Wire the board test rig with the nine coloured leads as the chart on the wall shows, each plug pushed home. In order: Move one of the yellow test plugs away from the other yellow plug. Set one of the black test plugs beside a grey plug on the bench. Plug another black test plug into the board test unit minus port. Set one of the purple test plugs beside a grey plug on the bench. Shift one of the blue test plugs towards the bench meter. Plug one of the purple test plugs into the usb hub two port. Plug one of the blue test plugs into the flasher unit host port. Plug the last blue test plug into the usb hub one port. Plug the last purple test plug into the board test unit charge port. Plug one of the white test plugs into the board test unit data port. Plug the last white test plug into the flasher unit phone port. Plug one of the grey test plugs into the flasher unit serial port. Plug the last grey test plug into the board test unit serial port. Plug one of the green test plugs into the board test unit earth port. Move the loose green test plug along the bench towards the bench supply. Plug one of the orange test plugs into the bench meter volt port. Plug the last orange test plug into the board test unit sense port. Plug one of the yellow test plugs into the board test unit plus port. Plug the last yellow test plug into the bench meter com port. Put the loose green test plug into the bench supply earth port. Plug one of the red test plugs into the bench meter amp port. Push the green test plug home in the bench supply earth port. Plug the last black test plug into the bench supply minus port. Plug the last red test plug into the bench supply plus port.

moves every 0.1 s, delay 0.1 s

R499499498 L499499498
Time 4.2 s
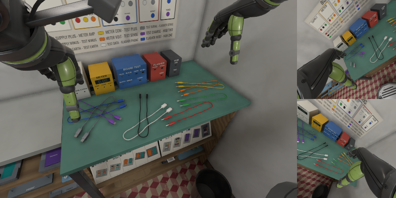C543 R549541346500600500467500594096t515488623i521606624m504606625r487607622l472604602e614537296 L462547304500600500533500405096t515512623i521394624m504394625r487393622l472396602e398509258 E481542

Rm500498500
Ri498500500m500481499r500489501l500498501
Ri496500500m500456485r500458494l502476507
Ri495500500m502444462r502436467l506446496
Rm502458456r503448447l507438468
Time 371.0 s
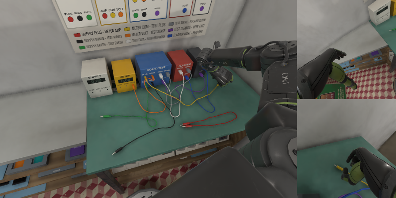C550 R599633396523590538586500448009t517530606i518564608m507543574r491540566l479539559e589554328 L391578257500600500550500413096t515512623i521394624m504394625r487393622l472396602e383553165 E471550

R500501499
hold
hold
R502505503
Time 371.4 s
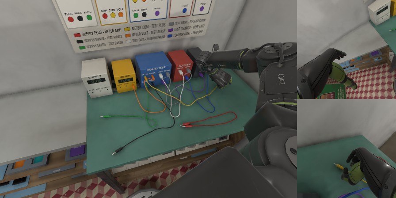C550 R599635396523590538586500449009t517530606i518564608m507543574r491540566l479539559e588555328 L391578257500600500550500413096t515512623i521394624m504394625r487393622l472396602e383553166 E471549

R504512506
R504515507500499500500
R503514505
R503510502
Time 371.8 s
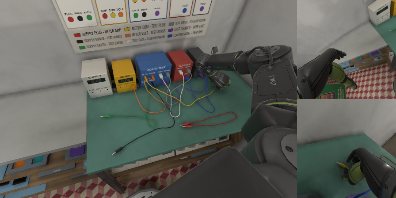C550 R600640398522590538586500449009t517530606i518564608m507543574r491540566l479539559e585558330 L391578257500600500550500413096t515512623i521394624m504394625r487393622l472396602e383553165 E471550

R502507501
R501506499
R500504499
R500502500
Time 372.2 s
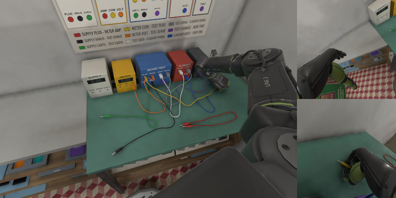C550 R601644399522590538586500450009t517530606i518564608m507543574r491540566l479539559e582561331 L391578257500600500550500413096t515512623i521394624m504394625r487393622l472396602e383553165 E471550

hold
R500500499
hold
Rt500504501i500495500
hold
Ri500495500
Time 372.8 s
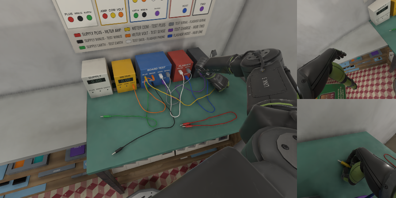C550 R601645399522590538586500450008t517530606i518564608m507543574r491540566l479539559e582562331 L391578257500600500550500413096t515512623i521394624m504394625r487393622l472396602e383553166 E471549

Rt500503500i501495500
Ri501495500
Rt500502500i501495500
Rt500502498i500497498
